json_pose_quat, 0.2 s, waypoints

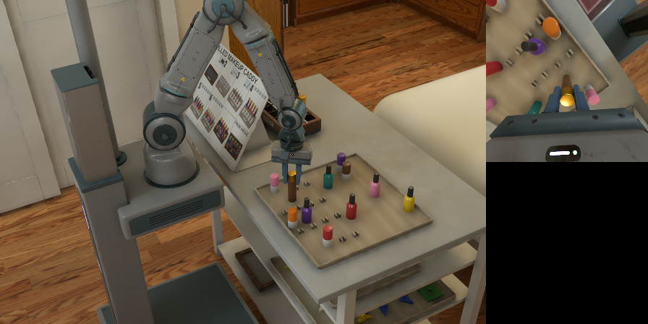R 372 -139 86, 0 1 -100, -79 61 1, 25. Camera -311 -1345 1161, 33 74 -59, 90 -44 -5
{"arm": {"position": [0.372, -0.139, 0.086], "rotation": [0.000, 0.441, -0.897, -0.004], "gripper": 0.025}}

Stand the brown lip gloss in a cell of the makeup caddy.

{"arm": {"position": [0.375, -0.138, 0.104], "rotation": [0.000, 0.441, -0.897, -0.003], "gripper": 0.015}}
